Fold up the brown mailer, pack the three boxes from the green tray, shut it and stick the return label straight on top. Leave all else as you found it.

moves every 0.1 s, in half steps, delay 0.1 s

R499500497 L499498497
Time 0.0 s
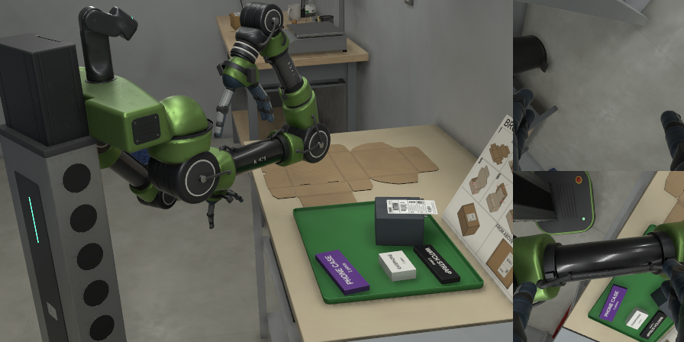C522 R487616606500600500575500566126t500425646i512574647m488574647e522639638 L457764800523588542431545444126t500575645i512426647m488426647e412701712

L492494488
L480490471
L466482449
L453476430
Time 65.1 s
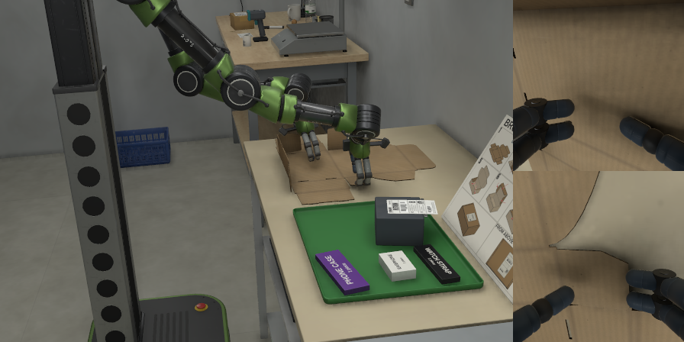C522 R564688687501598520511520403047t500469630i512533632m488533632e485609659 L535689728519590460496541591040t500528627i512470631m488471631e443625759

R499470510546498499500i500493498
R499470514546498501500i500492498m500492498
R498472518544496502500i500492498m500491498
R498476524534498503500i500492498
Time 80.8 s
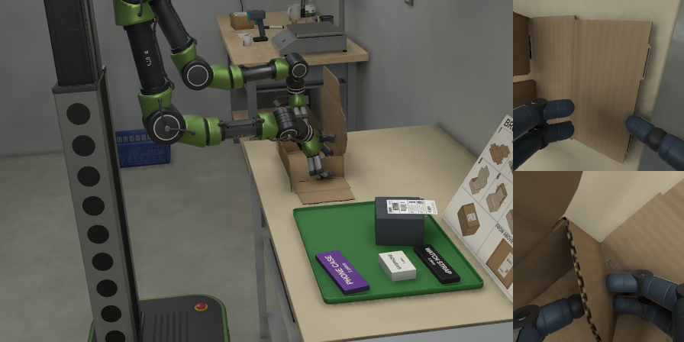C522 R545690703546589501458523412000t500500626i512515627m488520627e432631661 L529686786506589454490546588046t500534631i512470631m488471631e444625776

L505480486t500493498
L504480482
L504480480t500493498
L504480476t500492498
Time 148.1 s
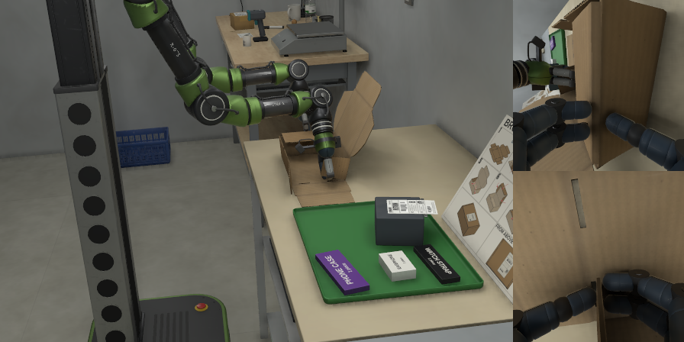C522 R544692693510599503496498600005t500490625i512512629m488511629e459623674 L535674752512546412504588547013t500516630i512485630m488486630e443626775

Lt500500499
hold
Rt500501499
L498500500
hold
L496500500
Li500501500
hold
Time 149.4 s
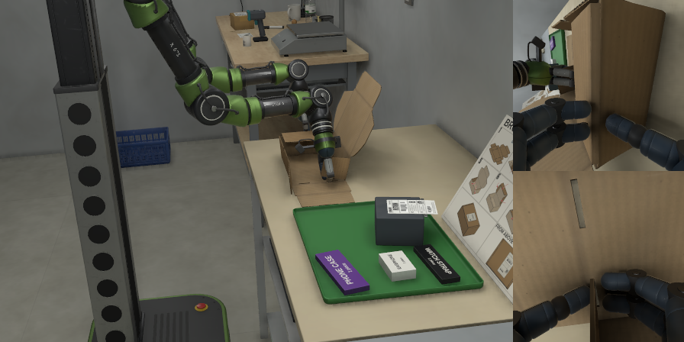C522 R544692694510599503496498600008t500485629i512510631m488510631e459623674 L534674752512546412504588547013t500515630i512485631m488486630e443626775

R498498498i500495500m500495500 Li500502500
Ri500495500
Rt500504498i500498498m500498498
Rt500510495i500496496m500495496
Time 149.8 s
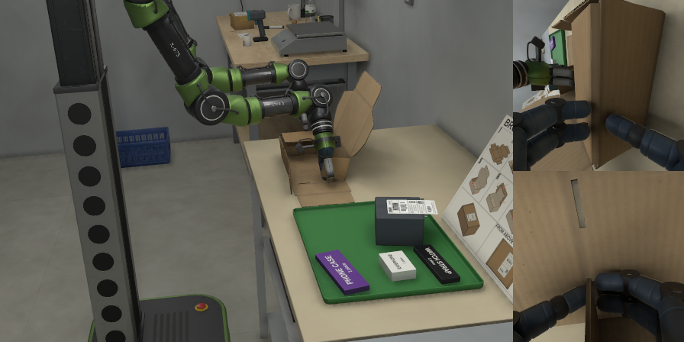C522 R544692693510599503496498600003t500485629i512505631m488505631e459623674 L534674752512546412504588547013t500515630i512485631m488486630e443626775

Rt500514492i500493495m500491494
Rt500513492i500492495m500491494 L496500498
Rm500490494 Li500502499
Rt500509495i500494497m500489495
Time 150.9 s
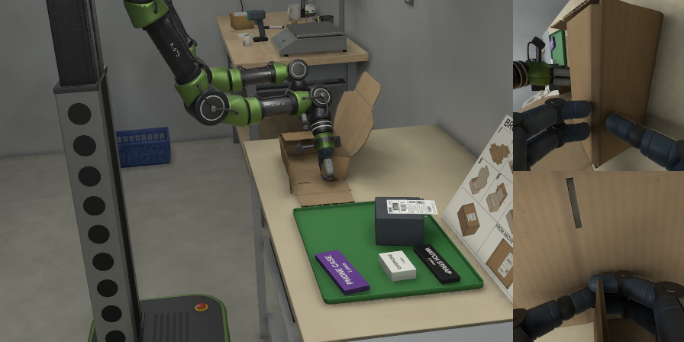C522 R544692693510599503495498600000t500491627i512500628m488504629e459623674 L534674752512546412504588547013t500515630i512485631m488486630e442626775

R496522500 Li500504498
R496528500 L498500500
R496530498
Rt500510494i500496499m500490495
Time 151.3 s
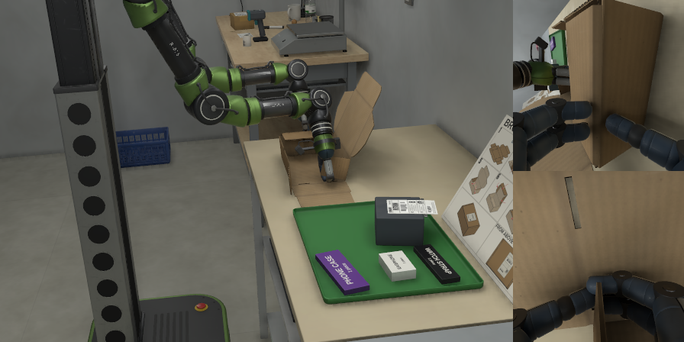C522 R544693694511599502495498600000t500492626i512499626m488503628e459622675 L534674752512546412504588547013t500515630i512486630m488486630e442626775

R496528498 Li500502500
hold
Li500502500
hold
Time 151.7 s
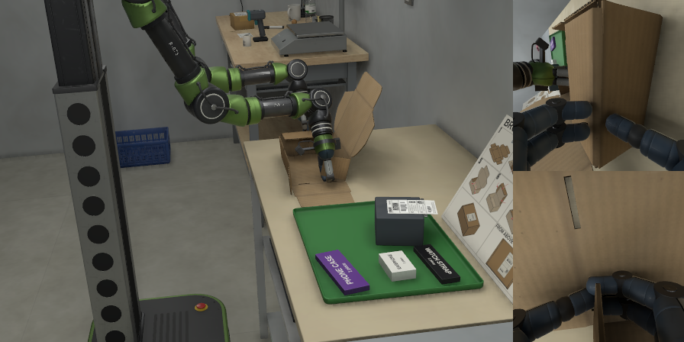C522 R544693694511599502495498600000t500491625i512499625m488503627e460622675 L534674752512546412504588547013t500515630i512486630m488486630e443626775

R496526498
hold
Li500502500
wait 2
R498502498500500502500t500505498i500498500m500495499
R494500497t500500499i500499500m500499500
R494500497t500498500i500501500m500501500
R494498497t500497500i500503500m500503500
Rt500496500i500505500m500504500
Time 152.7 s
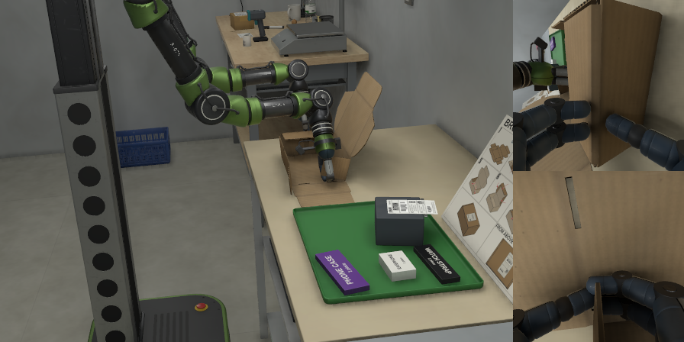C522 R544693694509600502495498600000t500490625i512499625m488503628e460623675 L534674752512546412504588547013t500515630i512484631m488486630e443626775

R496496498t500492502i500512502m500510501
R496492496500500502500t500490504i500513504m500511502
R499490494500500504500t500489505i500511504 Li500503499
R499488492500500504500t500491504i500507503
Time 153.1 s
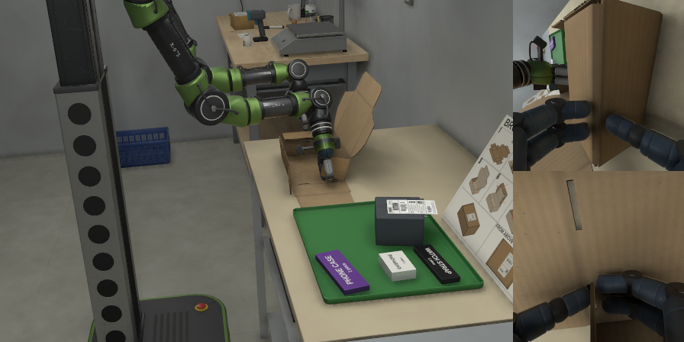C522 R543692693509600502495498600009t500484626i512509627m488512629e459623674 L534674752512546412504588547013t500515630i512485631m488486630e442626775

R499486490499500506500t500494503m500502501 Li500503499
R499484490t500498501i500502501
R499486492499500506500t500502500
Rt500503499
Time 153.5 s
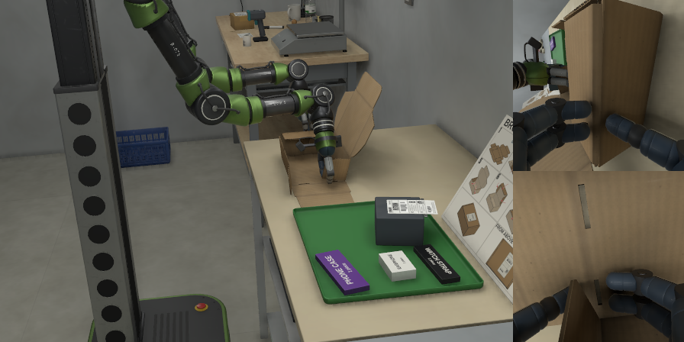C522 R543690692506600502495499600023t500475631i512516630m488516630e460622674 L534674752512546412504588547013t500515630i512485631m488486630e442626775

R498496498
R498498498
hold
hold
R498500502t500504499i500496500m500496500
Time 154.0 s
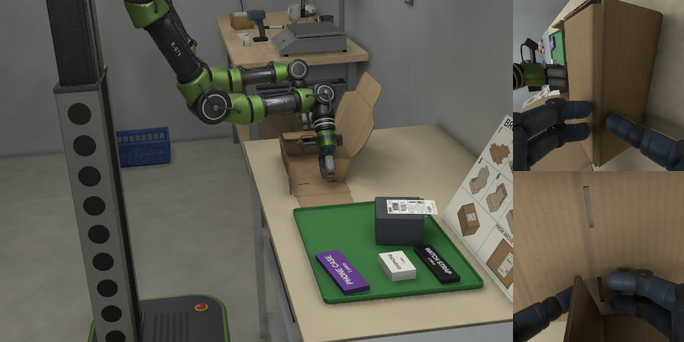C522 R543689691504600501495499600021t500478630i512516630m488516630e461622674 L534674752512546412504588547013t500515630i512485631m488486630e442626775

R498500504t500505499i500495500
Rt500505500m500495500
Rt500505500i500495500m500495500
R498500500t500505500i500495500m500495500 Li500504498
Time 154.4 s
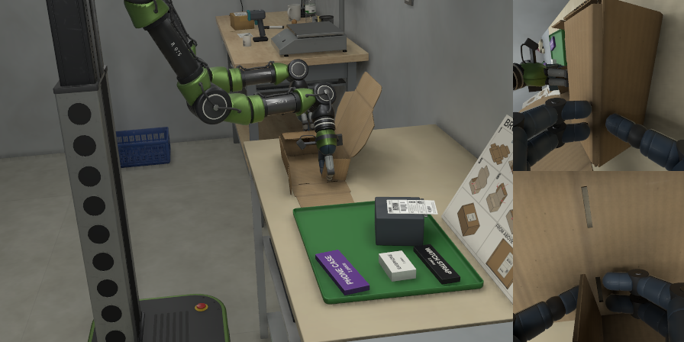C522 R543689691504600501495499600013t500482629i512512630m488513630e461622674 L534674752512546412504588547013t500515630i512485631m488486630e442626775

Rt500505500i500495500m500495500
Rt500505500i500495500m500495500
Rt500505500m500496500
Rt500501500i500500499m500500499
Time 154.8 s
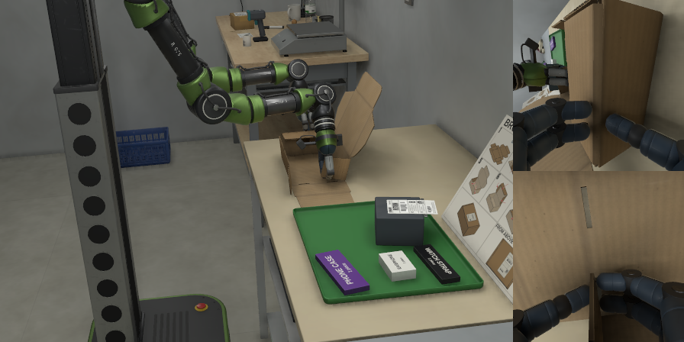C522 R543689691504600501495499600002t500488629i512506630m488507630e461622674 L534674752512546412504588547013t500515630i512485630m488486630e442626775

Rt500505496i500497497m500497497 Li500503499
Rt500510492i500493495m500493495
Rt500513490i500490494m500490494
hold
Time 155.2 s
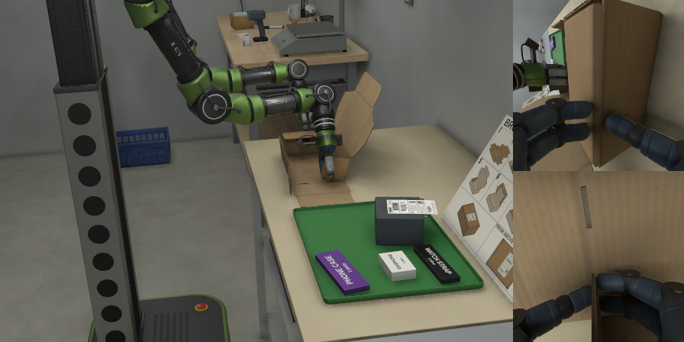C522 R543689691504600501495499600000t500490628i512506629m488506629e461622674 L534674752512546412504588547013t500515630i512485630m488486630e442626775

Rt500511493
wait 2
R498500500500500496500
R498502500501500494500
R496504500501500490500
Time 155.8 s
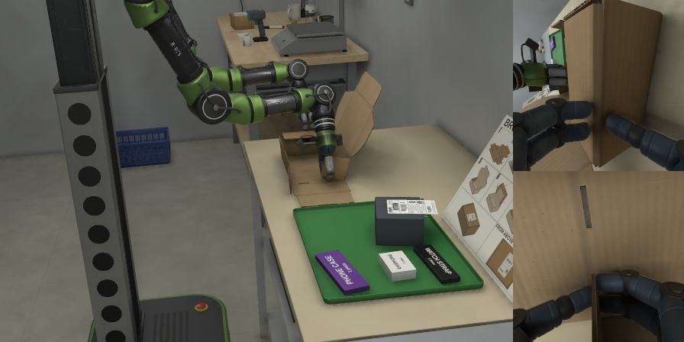C522 R543689692505600502495499600000t500490627i512505629m488505629e461622674 L534674752512546412504588547013t500515630i512485630m488486630e442626775

R496506500501500488500
R494506499502500484500 Li500503500
R494508497502500484500
R496508498501500488500
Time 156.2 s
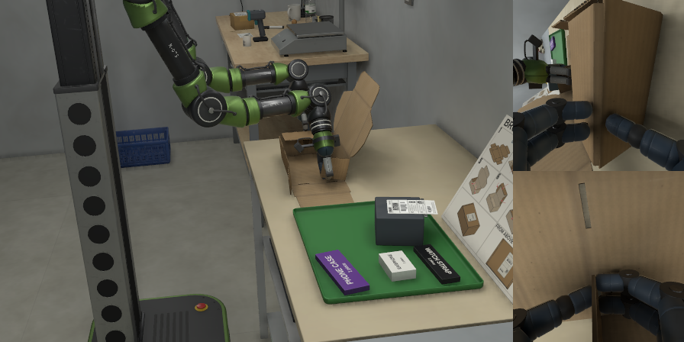C522 R543690692512599502495498600000t500490627i512505629m488505629e457624673 L534674752512546412504588547012t500515630i512486630m488486630e442626775

R496508498501500492500
hold
Li500501500
hold
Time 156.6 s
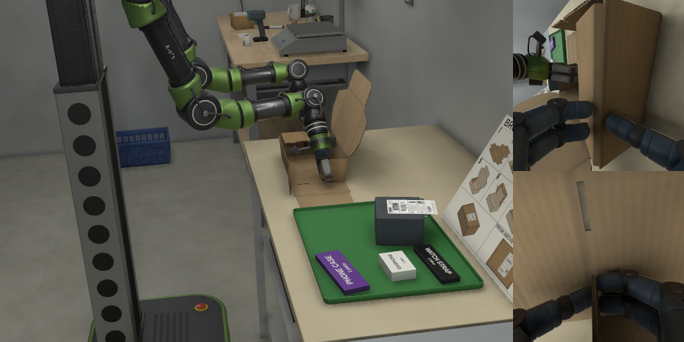C522 R543691692518598503495498600000t500490627i512505629m488505629e454625672 L534674752512546412504588547012t500516630i512486631m488486630e442626775

hold
R498508498
R496516498
R496524498 Li500500499
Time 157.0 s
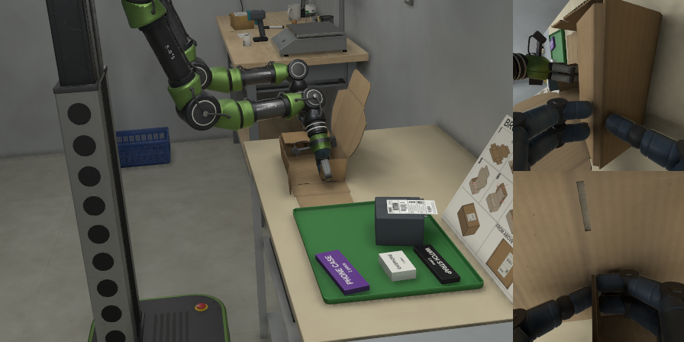C522 R543691692518598503495498600000t500490627i512505629m488505629e454625672 L534674752512546412504588547012t500516630i512486631m488486630e442626775

R496524498
R496526498500500500500
hold
Li500499501
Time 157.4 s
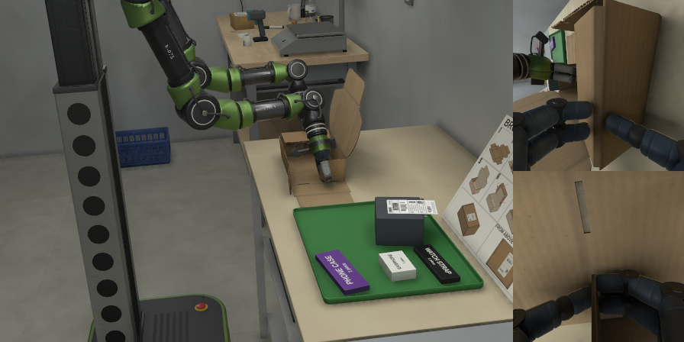C522 R543692692519598503495497600000t500490626i512505627m488505628e454625672 L534674752512546412504588547013t500516630i512486630m488486630e443626775

hold
hold
hold
hold
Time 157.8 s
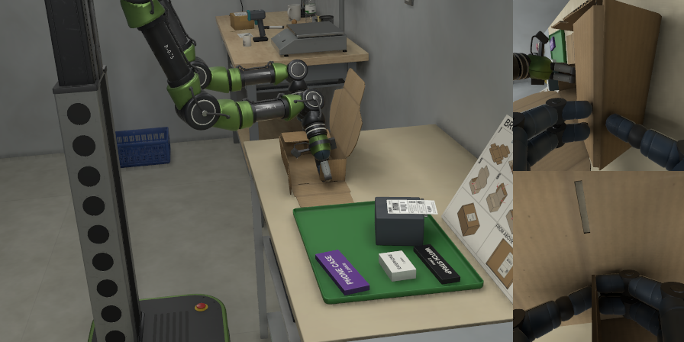C522 R543692692519598504495497600000t500491626i512505627m488505628e454625672 L534674752512546412504588547013t500516629i512486631m488486630e443626775

hold
L500498496502500502500
L501498492502500504500
L503498490503502508500
L503500488503502508500
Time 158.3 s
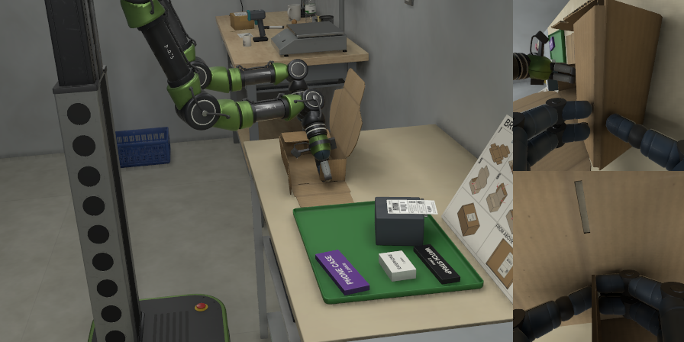C522 R543692692519598504495497600000t500491626i512505627m488505628e454625672 L534674752512547413503588548013t500516630i512486631m488486630e443626775

L503500486503502510500
L501500486503502510500
L501500488503500508500
L501500490501500506500
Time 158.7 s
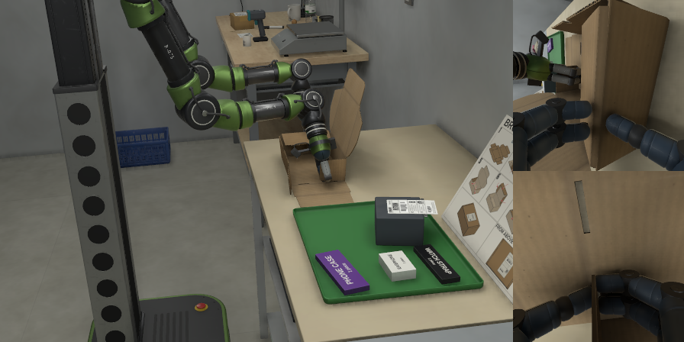C522 R543692692519598504495497600000t500491626i512505627m488505628e454625672 L534674750508549413498587549013t500516629i512486631m488486630e446625774

hold
hold
hold
L501504494
L501508494
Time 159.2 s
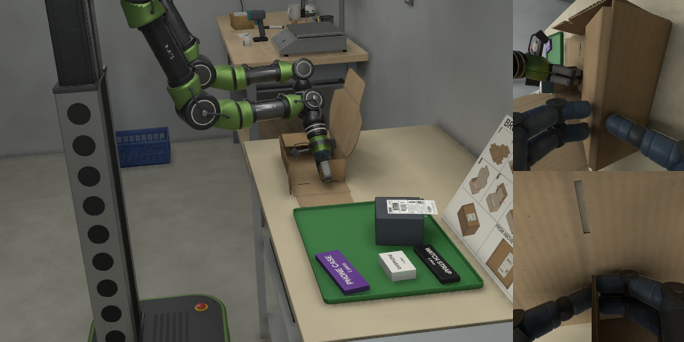C522 R543692692519598503495497600000t500491626i512505627m488505628e454625672 L534674750507550414496587550013t500516629i512486631m488486630e447624774

L501514494
L501518494t500501501
L499520492
L499520492t500502502
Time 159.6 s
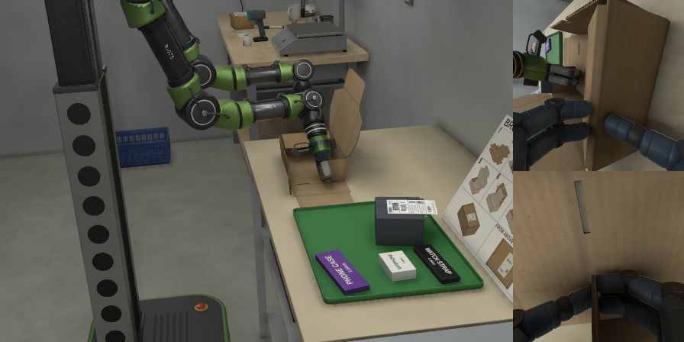C522 R543692692519598504495497600000t500491626i512505627m488505628e454625672 L534676750507550414496587550013t500514628i512484631m488484631e447624774

L499520490i500503499m500503500
R496524498 L499522490i500502499m500502500
L499522490t500499500i500505498m500504498
R496526498 L499524488t500498499m500506497
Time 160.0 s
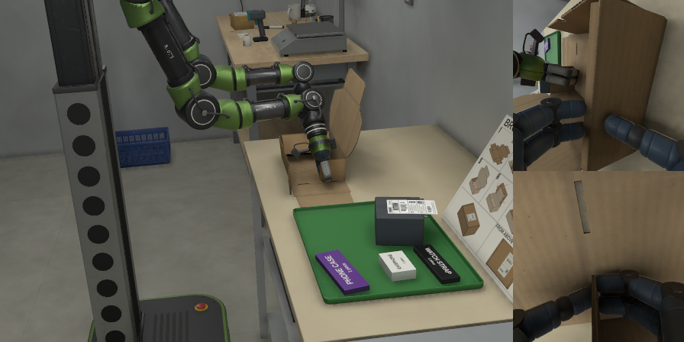C522 R543692692519598504495497600000t500491626i512505627m488505628e454625672 L534677749507550414496587550016t500514628i512481632m488481632e447624774

L499524488t500498499i500508497
L499524488t500498500m500508498
L499524488t500498501i500510497
L499524490m500510497
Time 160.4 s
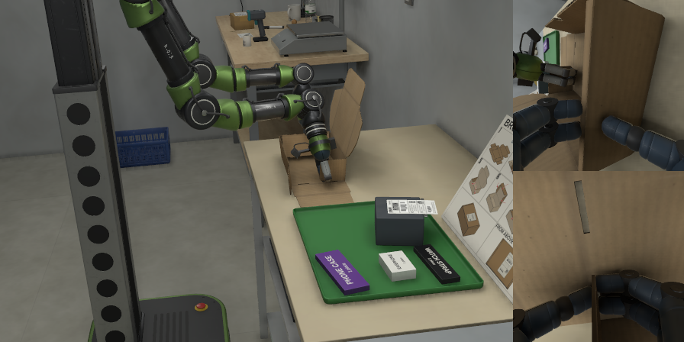C522 R543692692519598504495497600000t500491626i512505627m488505628e454625672 L535678749507550414497587550016t500511625i512478632m488478631e448624774

L499524490t500499502i500511496m500511496
L499524490i500512495
L499524490t500500502i500513495m500513495
L499526490
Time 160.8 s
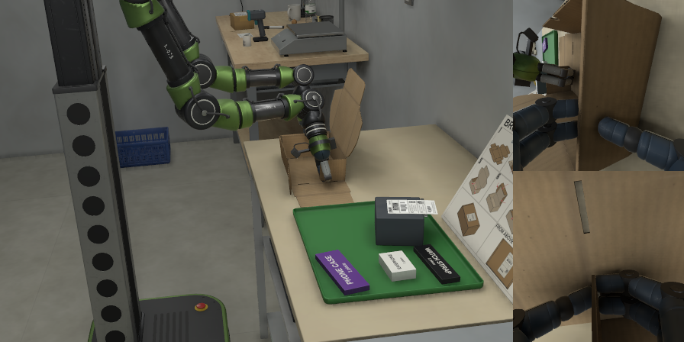C522 R543692692519598504495497600000t500491626i512505627m488505628e454625672 L535679749507550414497586550014t500508623i512477632m488477632e448624774

L499526490
L499526490t500500503i500515494m500515494
L499522492
L499524492
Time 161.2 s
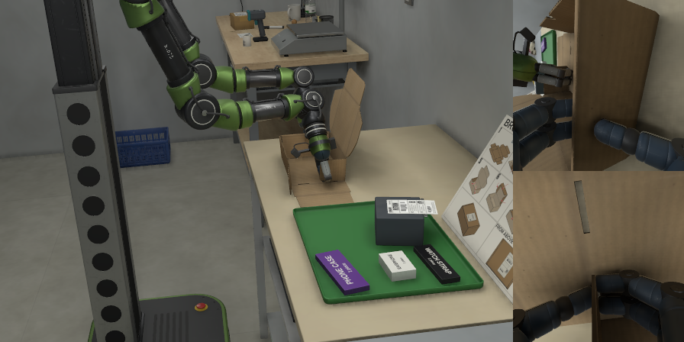C522 R543692692519598504495497600000t500491626i512505627m488505628e454625672 L535681749507550414497586550012t500505619i512476633m488476633e448624774

L499526492t500502506i500517493m500516493
hold
L499524492t500503507i500518492m500517492
L499526492t500503507m500518492
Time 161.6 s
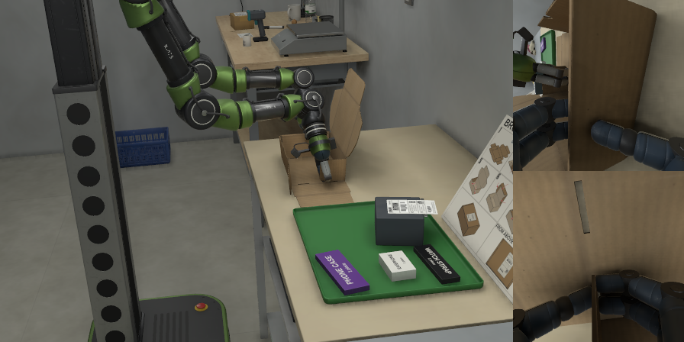C522 R543692692519598504495497600000t500491626i512505627m488505628e454625672 L535682749507550414497586550010t500503617i512476633m488476633e448624774

Lt500503507i500519491
hold
R496528498 Lt500505509i500519492
Li500518492
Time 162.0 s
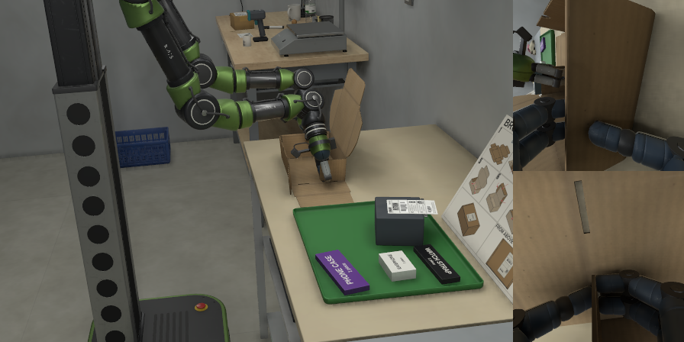C522 R543692692519598504495497600000t500491626i512505627m488505628e454625672 L535682749507550414497586550008t500501616i512476634m488475633e448624774

Lt500506509m500517492
hold
L502506496506500501500t500503505i500509497m500509497
L499510494516500500500t500500501i500501500m500501500
L497512490530500497500t500501500i500499500m500499500
L495506487545500496500t500502500i500498500m500498500
L497496490553500495500
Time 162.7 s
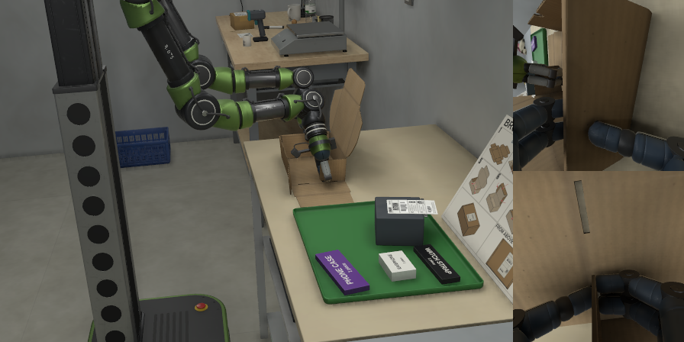C522 R543693692519598504495497600000t500491626i512505626m488505628e454625672 L535683749508558419497582558009t500501614i512475634m488474634e446625773

R496524496 L497494490559498496500
L497496490559498498500t500510513i500495500m500508495
L499500492560498500500
R496524498 L499508492558496504500t500507510m500506497
